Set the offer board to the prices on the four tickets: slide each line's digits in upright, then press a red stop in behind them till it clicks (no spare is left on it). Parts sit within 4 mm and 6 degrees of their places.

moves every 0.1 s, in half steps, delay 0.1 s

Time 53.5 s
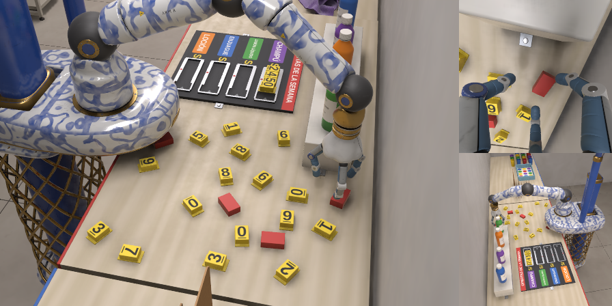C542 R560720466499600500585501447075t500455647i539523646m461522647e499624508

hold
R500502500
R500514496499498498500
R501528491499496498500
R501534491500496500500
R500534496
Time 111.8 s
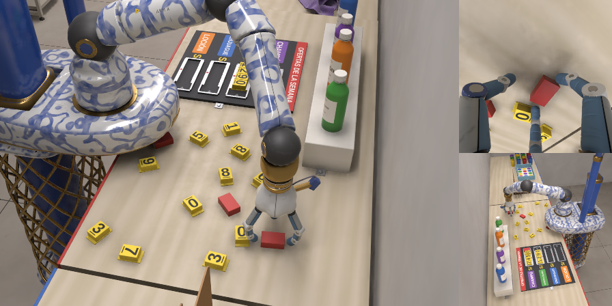C542 R522728435500600500488500401075t500455647i539523646m461523647e497623499

Ri492495502m509495502
Ri492495502m509495502
Ri492495501m509495501
Ri490495500m511494499
Ri489495500m512494498
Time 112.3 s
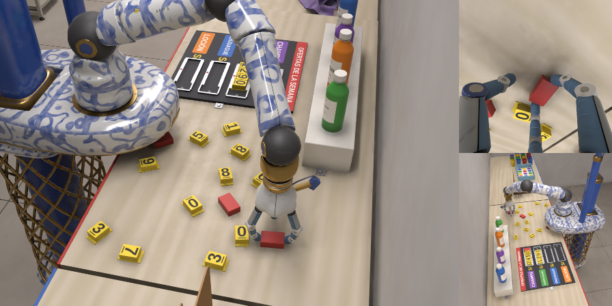C542 R522728435500600500488500401062t500455647i533517649m469516649e497622500

Ri488497499
Rm511498498
hold
Rm511499498
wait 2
R498484505502496499500
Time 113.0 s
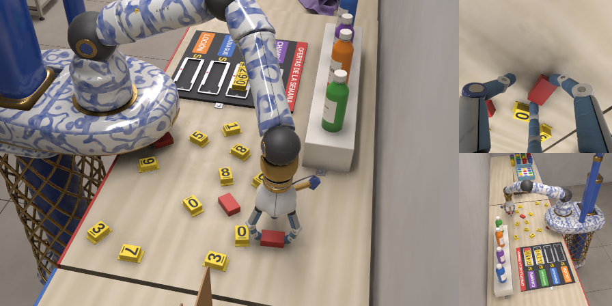C542 R522728435500600500488500401061t500455647i532516650m469514649e497622500

R497466514502492499500
R493452542500476500500
R490448571501458502500
R488462600501436502500
R483482622500418500500e463436572
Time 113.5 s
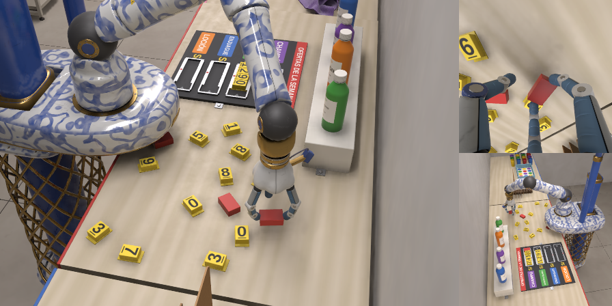C542 R520718449500600500517500401061t500455647i532516650m469514649e492609509

R482496633500408500500e458440571
R481498636501406502500e454444562
R482498633501408502500e452448552
R481500631501408502500e453454548
R481500631503408501500e453462543
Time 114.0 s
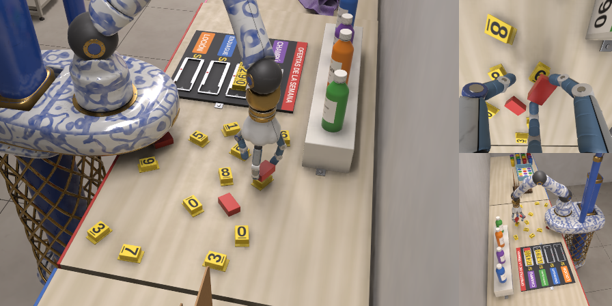C542 R515717484501600499585499447061t500455647i532516650m469514649e479594525

R481500631503408501500e454468541
R483500631501410502500e457472537
R483498631501410502500e461476536
R483498631503408501500e463482537
R481500631503408501500
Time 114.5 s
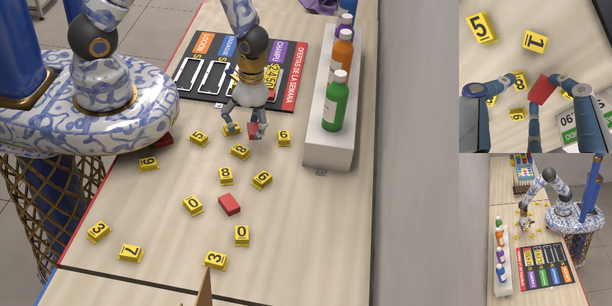C542 R510717518500600500596500527061t500455647i532516650m469514649e468587536

R481500631501410502500
R483500631500410500500
R485500625502414499500
R485498616503420501500
R485498595503434501500
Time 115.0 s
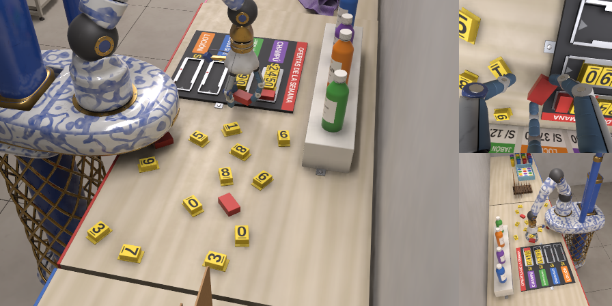C542 R505717552500600499547501588061t500455647i532516650m469514649e461587546

R489500574502450499500
R495506545502468499500
R497510525501482502500
R499510509
R499506503502498499500
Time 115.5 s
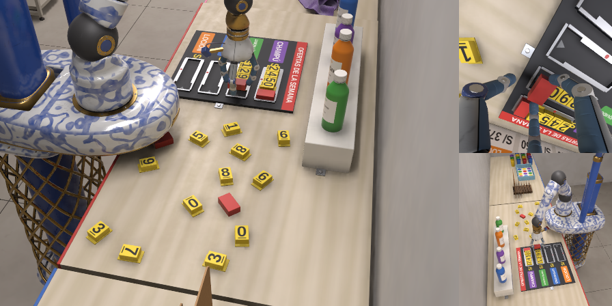C542 R503719564499600499521501598061t500455647i532516650m469514649e461588550

R500504500
hold
hold
hold
R499506498
R498512496
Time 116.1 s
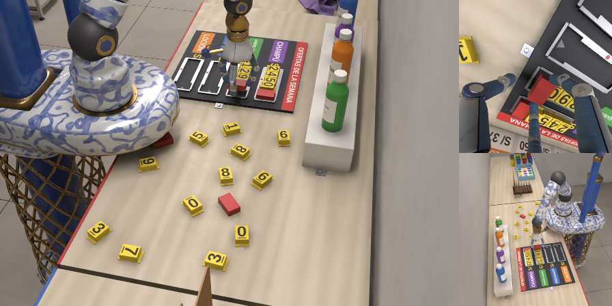C542 R503720564500600500521500598061t500455647i532516650m469514649e462589550

R499518498
R500520500
R500518500
R499514498
R500508500
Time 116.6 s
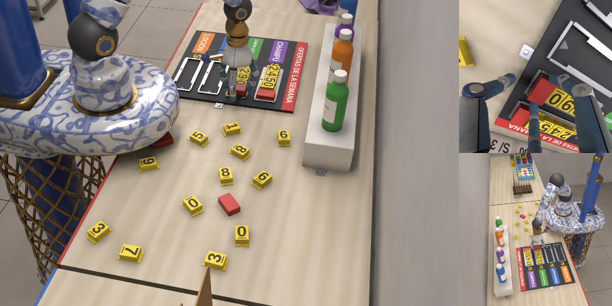C542 R503724563500600500521500598061t500455647i532516650m469514649e465591551

R500506500
hold
hold
Ri491498499m508499499
R500500500i497499500m503500500
R500498500t500499500i501500500m499500500
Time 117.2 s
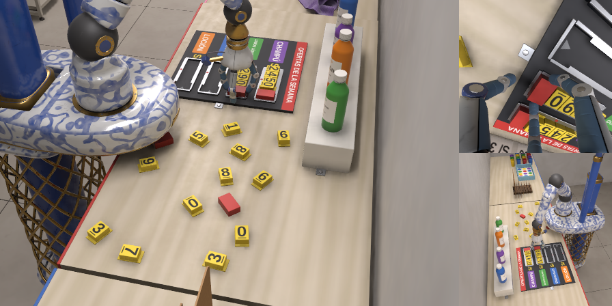C542 R503725563500600500521500598061t500455647i532516650m468515650e465592551

Rt500498500i501501500m499501500
Rt500497500i502502499m499501499
R500498500t500497500m498502499
R500494500t500494500i504504499m495504499e492500508
R501490502t500494500i507506498m492507498e490498508
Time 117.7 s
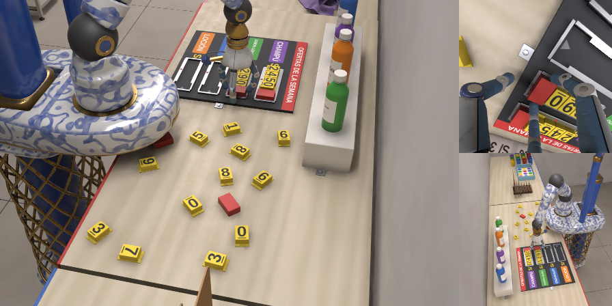C542 R503725563500600500521500598069t500451647i535518649m465517649e464591551

R505486511t500497500m494506498e490496506
R508484525t500501500i503503498m497504498
R517486551t500503500m500502499
R524492573498502501500t500504500i499500499
R519500561t500504500
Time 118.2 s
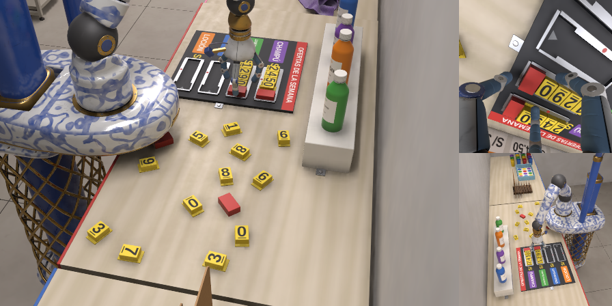C542 R507721573500600500522500598078t500450647i540522647m460523647e462593556

R509504537500500500500t500505500
R504506514
R502506504
hold
hold
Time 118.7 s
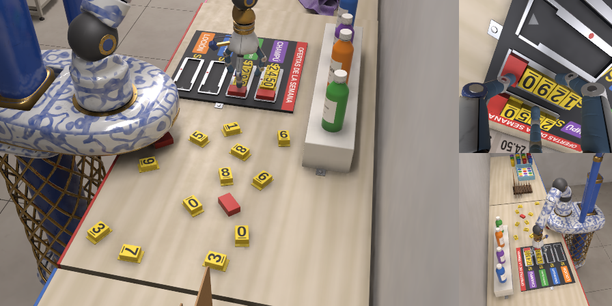C542 R508723578500600500522500598074t500455647i539522647m461523647e463595559

hold
R499512498
R499524498
R500528500
R501532502
R501532502
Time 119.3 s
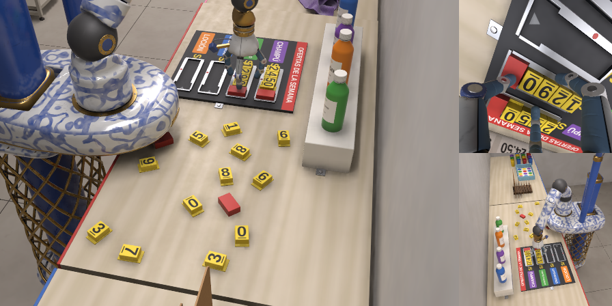C542 R508725578500600498522502598074t500455645i539522647m461523647e463597561

Rt500499502
Rt500499503
hold
R500522500t500501503i497499500m502499500
R500502500t500503502i495498500m504498500
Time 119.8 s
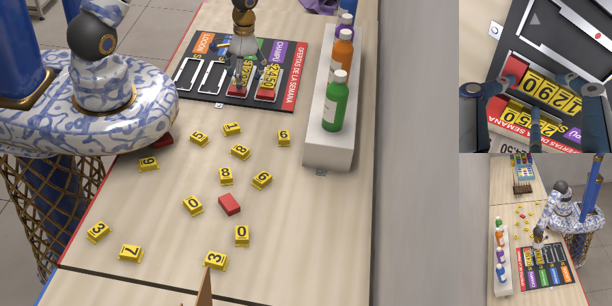C542 R508725578499600495522505597074t500456645i539522647m461523647e463598562

R500478500t500503502
R500462500t500505500i496498500m504498500
R499454492506498500500t500503499i496498499m504498499
R496472465504492498500t500511497i485491496m515491496
R491490430502484499500t500503500i496498500m503498500
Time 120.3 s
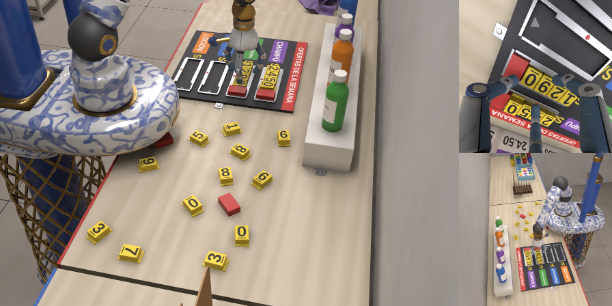C542 R508718577500600499521501598061t500461646i533519646m466520646e461591555

R486498398503474501500t500499501i503502501m498501501e507472443
R482498378501466502500
R482500369500462500500
R482500369500462500500i502501500
R483500375500464500500
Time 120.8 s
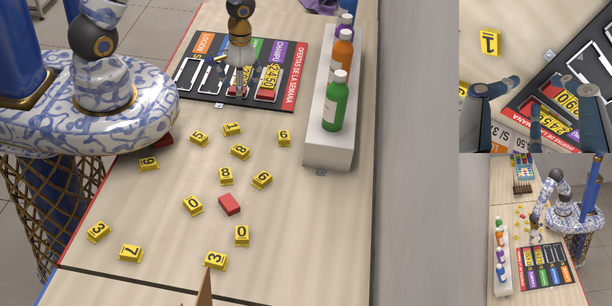C542 R504717548500600500494500600060t500462647i533519647m467519646e463584536

R486500387498466501500
R488508414498474501500
R491514443498482501500
R496514469498490501500
R499508487
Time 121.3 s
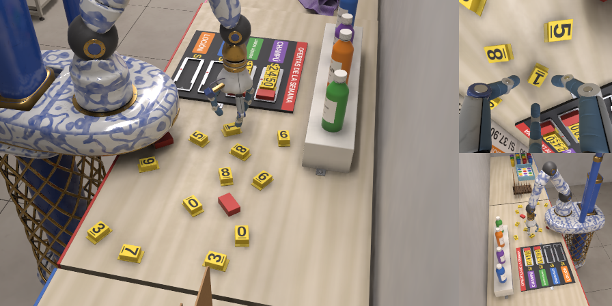C542 R501719524500600500470500595061t500462647i533519647m467519646e466583523

hold
hold
hold
R501516497500498500500
R500530496
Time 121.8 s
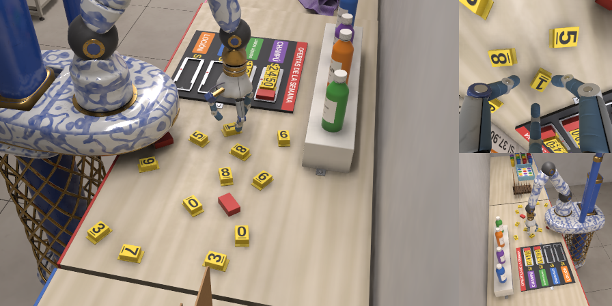C542 R501721523500600500469500595061t500462647i533519647m467519646e467584523

R501538497
R500536500
R500524500
R500512500
hold
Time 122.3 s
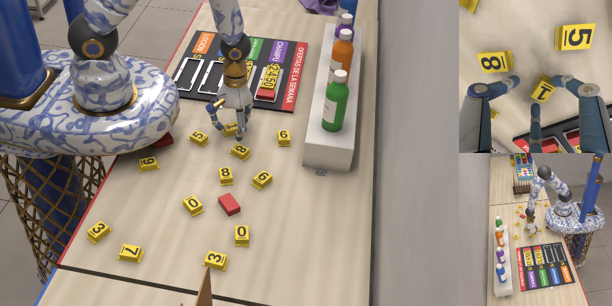C542 R501728523500600500469500595061t500462647i533519647m467519646e474589523

hold
hold
Ri492495502m507496502
hold
Ri492495501m508495501
Ri489494499m510494499
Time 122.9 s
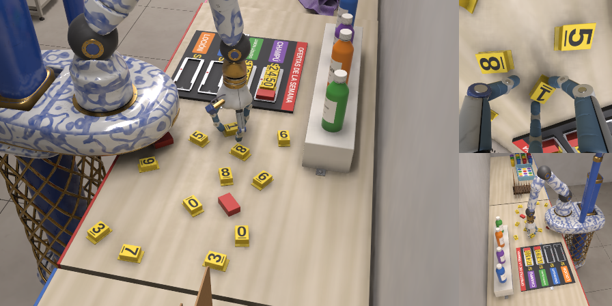C542 R501728523500600500469500595051t500462647i527515648m472516648e474589523

Ri488494498m511494498
Rm511495498
Rm511497498
Ri490499497m511499498
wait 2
R499484503
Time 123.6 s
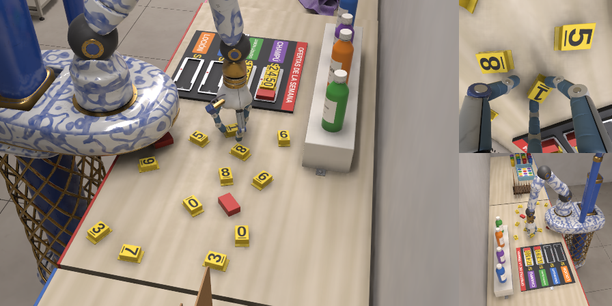C542 R501728523500600500469500595047t500462647i525511649m474512649e474589523

R496466510500502500500
R487452531500510500500
R477448555500518500500e440466544
R468464580500526500500
R462482596500532500500
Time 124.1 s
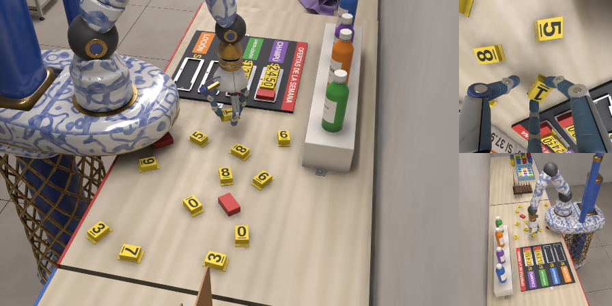C542 R497718534501600500480500598047t500462647i525511649m474512649e462582531

R460496601498536501500
R458498602500536500500
R459500599501536502500
R463500593501532502500
R471500577500526500500
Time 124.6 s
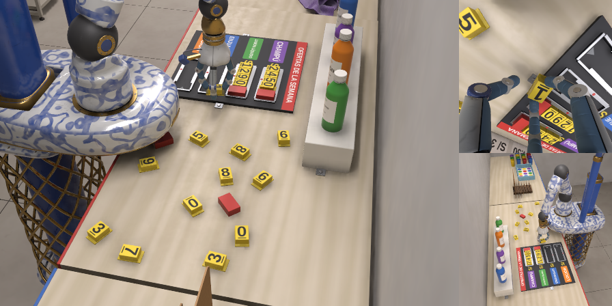C542 R486717560500600499512501599047t500462647i525511649m474512649e452582547

R476500557502520499500
R485504537502514499500
R492508518503508501500
R497508508501504502500
R501506502
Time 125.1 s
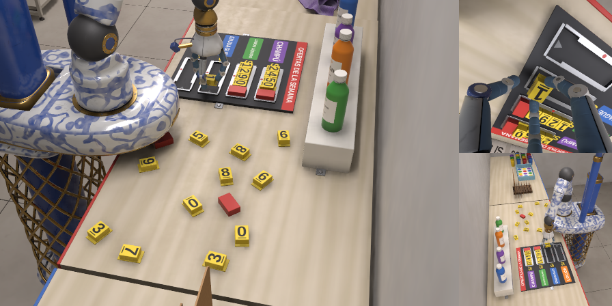C542 R482719569500600500523500597047t500462647i525511649m474512649e449584553

R500504500
hold
hold
hold
R500508500
R502516499500502500500
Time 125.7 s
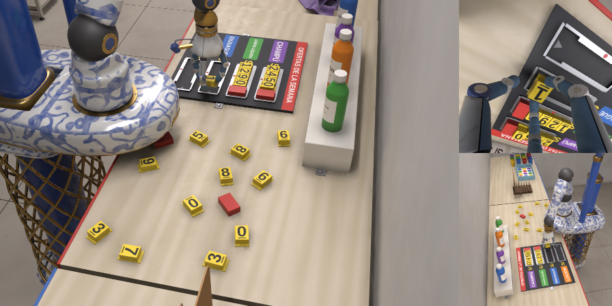C542 R482719569500600500523500597047t500462647i525511649m474512649e450584553

R502520499
R501520497
R499518498
R500516500
R500512500
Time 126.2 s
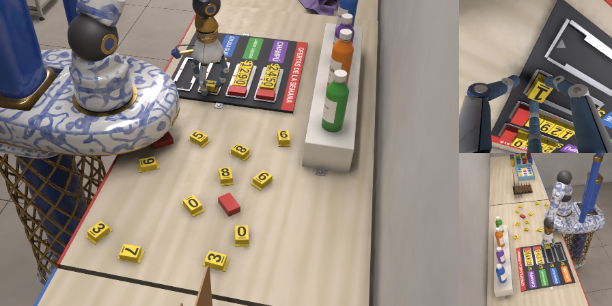C542 R482725569499600500524501597047t500462647i525511649m474512649e454587555

R500506500
R500502500
hold
hold
R500500506
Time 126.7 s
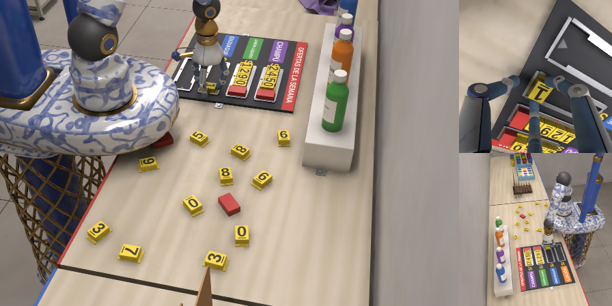C542 R483726569500600500524500597047t500462647i525511649m474512649e455588556

R504500516
R508500529
R509500537e489512526
R508500536
R506500526
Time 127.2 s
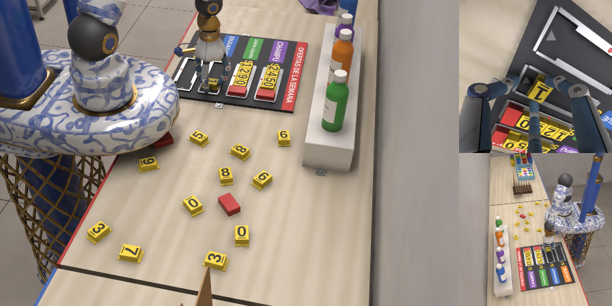C542 R484726576500600500524501597047t500462647i525512649m474512649e453590560

R503502512
hold
R501500502
hold
Ri492499498m508499498
